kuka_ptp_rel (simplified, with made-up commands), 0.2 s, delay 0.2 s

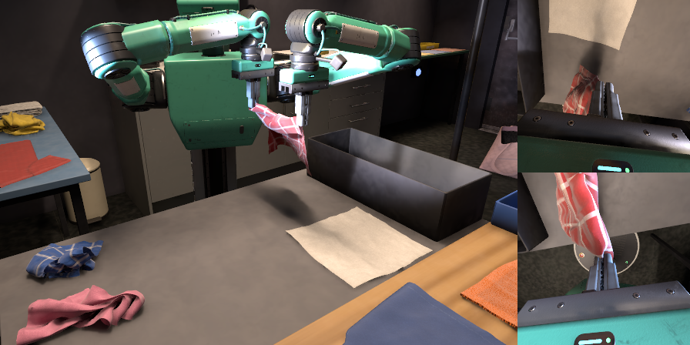R joints 113 6 -75 114 118 -95 92, 316 88 284, -2 -1 -100, 35 -94 0, 2. L joints 114 38 -90 105 112 -99 89, 522 162 283, 0 -2 -100, 35 -94 2, 2. Torso joints 450. Base. Camera 1364 -138 534, -90 20 -40, 23 97 -2

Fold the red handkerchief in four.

R: PTP_REL {A1 2.29, A2 9.08, A3 5.38, A4 2.49, A5 5.52, A6 -4.71, A7 -3.84}
R: GRIP(2.6)
L: PTP_REL {A1 4.05, A2 -9.96, A3 1.86, A4 -8.53, A5 4.35, A6 -3.45, A7 2.46}
L: GRIP(5.3)
SET_torso({t1 2.1})
SET_base({forward -0.1, left 0.6, turn_left -0.05})
